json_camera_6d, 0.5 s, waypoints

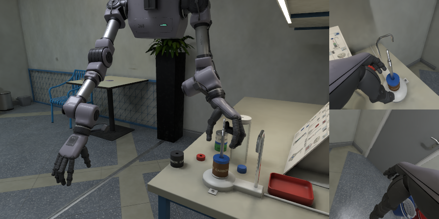R -315 231 783, 0 96 28, -33 26 -91, 96, tips 15 -12 123, 26 105 124, 5 106 125, -16 106 122, -40 102 103. L 176 97 671, -25 97 -3, -78 -18 60, 63, tips 15 -8 124, 24 -85 126, 5 -86 126, -11 -40 66, -27 -37 59. Base. Camera 1226, 0 -96 -28
{"right": {"position": [-0.315, 0.231, 0.783], "rotation": [0.943, 0.094, -0.318, -0.332, 0.260, -0.907], "gripper": 0.096, "thumb": [0.015, -0.012, 0.123], "index": [0.026, 0.105, 0.124], "middle": [0.005, 0.106, 0.125], "ring": [-0.016, 0.106, 0.122], "little": [-0.040, 0.102, 0.103]}, "left": {"position": [0.176, 0.097, 0.671], "rotation": [-0.577, -0.173, -0.798, -0.778, -0.181, 0.602], "gripper": 0.063, "thumb": [0.015, -0.008, 0.124], "index": [0.024, -0.085, 0.126], "middle": [0.005, -0.086, 0.126], "ring": [-0.011, -0.040, 0.066], "little": [-0.027, -0.037, 0.059]}, "base": [0.000, 0.000, 0.000]}

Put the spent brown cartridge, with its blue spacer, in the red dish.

{"right": {"position": [-0.315, 0.231, 0.783], "rotation": [0.944, 0.094, -0.318, -0.331, 0.261, -0.907], "gripper": 0.096, "thumb": [0.015, -0.012, 0.123], "index": [0.026, 0.105, 0.124], "middle": [0.005, 0.106, 0.125], "ring": [-0.016, 0.106, 0.122], "little": [-0.040, 0.102, 0.103]}, "left": {"position": [0.174, 0.161, 0.660], "rotation": [-0.582, -0.176, -0.794, -0.774, -0.179, 0.607], "gripper": 0.064, "thumb": [0.015, -0.008, 0.124], "index": [0.024, -0.085, 0.126], "middle": [0.005, -0.086, 0.126], "ring": [-0.011, -0.040, 0.065], "little": [-0.027, -0.037, 0.059]}, "base": [0.000, 0.000, 0.000]}
